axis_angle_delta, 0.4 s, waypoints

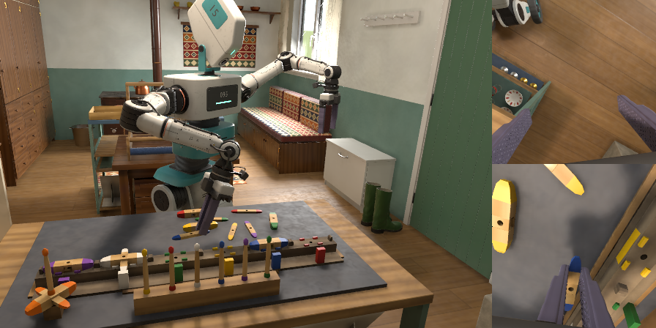R 430 -448 81, -16 -32 -94, 90 -44 0, 17. L 440 419 259, 0 0 -100, 0 100 0, 128. Base. Camera 1126 -1214 630, -55 78 -31, 81 58 3

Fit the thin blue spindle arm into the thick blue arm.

right position: 3.2 6.6 0.0; rotation: -0.01 0.00 1.00 29.0; gripper: 0.0
left position: 0.0 0.0 0.0
base: 0.0 0.0 0.0
